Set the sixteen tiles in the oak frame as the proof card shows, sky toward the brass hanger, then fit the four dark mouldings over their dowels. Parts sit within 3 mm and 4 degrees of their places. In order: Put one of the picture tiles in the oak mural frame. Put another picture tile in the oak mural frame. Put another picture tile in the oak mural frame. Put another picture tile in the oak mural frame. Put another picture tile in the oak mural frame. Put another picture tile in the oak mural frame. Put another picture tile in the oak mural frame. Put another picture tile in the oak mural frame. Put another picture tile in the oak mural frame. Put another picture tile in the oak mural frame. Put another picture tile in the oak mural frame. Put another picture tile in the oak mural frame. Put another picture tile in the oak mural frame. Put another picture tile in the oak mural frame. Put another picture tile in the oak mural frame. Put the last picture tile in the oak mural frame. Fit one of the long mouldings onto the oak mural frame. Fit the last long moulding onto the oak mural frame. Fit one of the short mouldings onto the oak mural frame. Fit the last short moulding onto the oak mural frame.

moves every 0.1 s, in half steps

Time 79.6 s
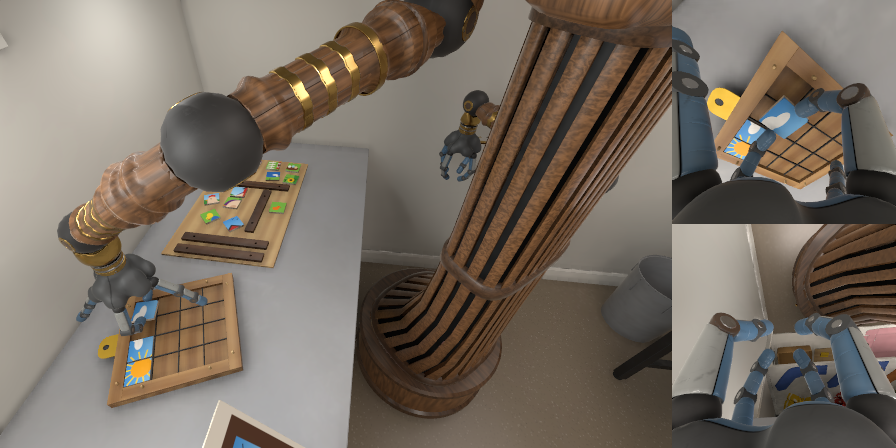C545 R622692518500600500417500444050t500465678i535500679m500535679r465500679e680634433 L389685353501600501479500598045t500534663i639500664m500469663r363500665e470552332

L494514449498474501500e504522499
L498506478498488501500e501510502
L501500494498496501500
hold
hold
hold
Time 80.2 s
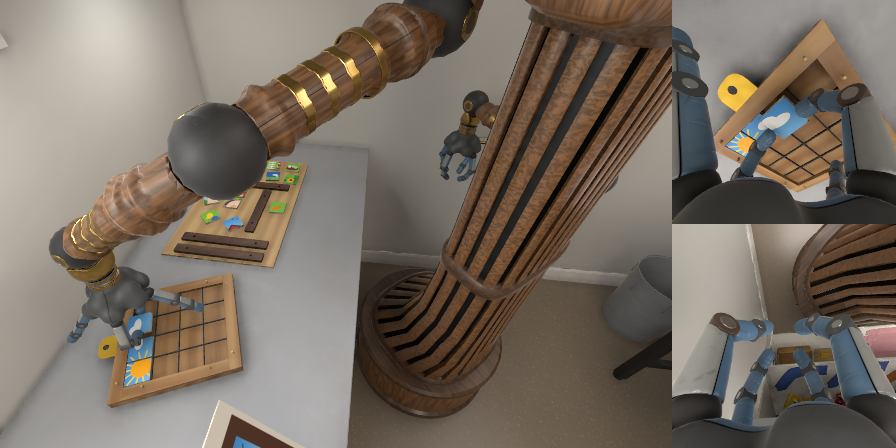C545 R621693518500600500417500444050t500465678i535500679m500535679r465500679e680634433 L389687348500600500470500595045t500534663i639500664m500469663r363500665e471555331

hold
hold
L501498502
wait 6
L502506503
L502514503
L502516503
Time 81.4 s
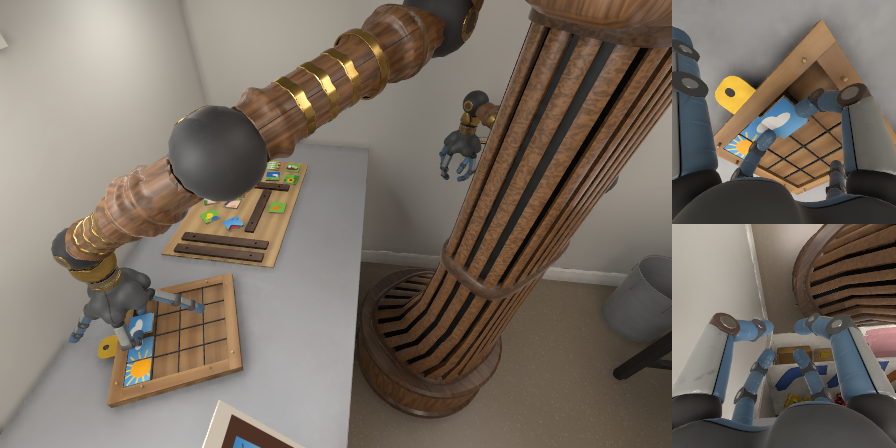C545 R622693518500600500417500444050t500465678i535500679m500535679r465500679e680634433 L388689349500600500470500595045t500534663i639500664m500469663r363500665e471556332

L501512502
L503510500
L502506499
L502504499
L501502502
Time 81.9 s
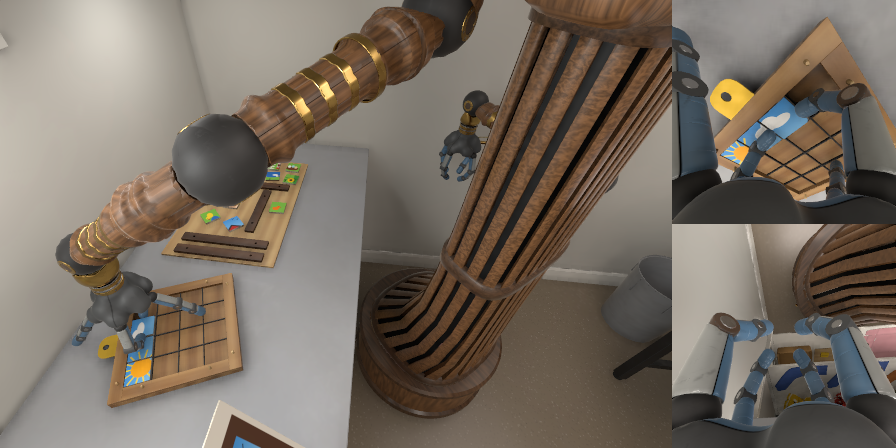C545 R622693518500600500417500444050t500465678i535500679m500535679r465500679e680634433 L388692348500600500470500595045t500534664i639500664m500469663r363500665e470559333

L501500502
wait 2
Lt500499499m501501500
L503496500t500499500i501500500m500501500
Lt500500501i501500500m500499500
L501494502t500501502
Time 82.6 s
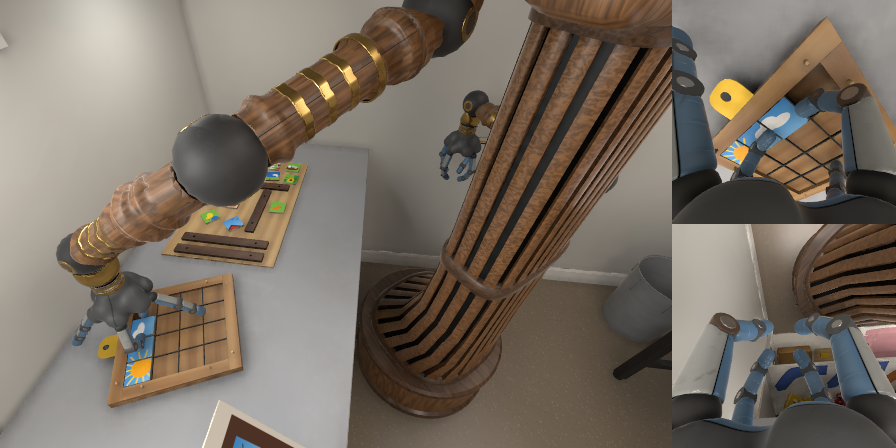C545 R621693518500600500417500444050t500465678i535500679m500535679r465500679e680634433 L388692349500600500470500595045t500534664i639500664m500469663r363500665e470559333

L501488502t500503504m500497500
L502482499t500502502i502500498m500495503r496500497
L502478499t500500499i504500496r494500495
L503476500i505500495r493500495
L506476508500504500500t500500499i505500496m500499501r495500496e496482498
